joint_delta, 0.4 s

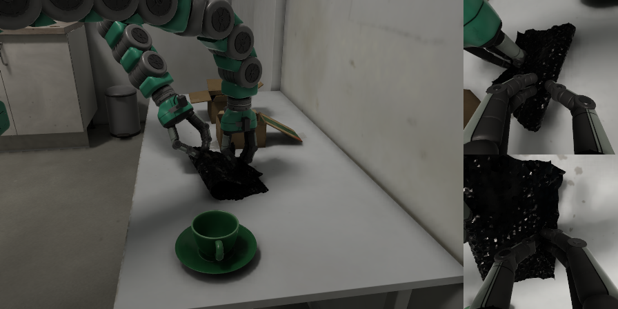R joints -29 27 -1 6 0 25 14, 714 179 30, 0 0 -100, 96 29 0, 0, tips 0 -7 147, 12 7 148, -12 8 148. L joints 7 14 30 32 -7 -2 -22, 615 195 65, 50 -42 -76, -83 -49 -28, 11, tips 0 15 146, 12 -13 146, -12 -13 146. Camera 564 -649 447, 14 89 -43, 99 -16 1

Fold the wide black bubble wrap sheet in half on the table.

Rt500515493i500488495m500488496 L476518533498463489475500t500500500i500499500m500499500
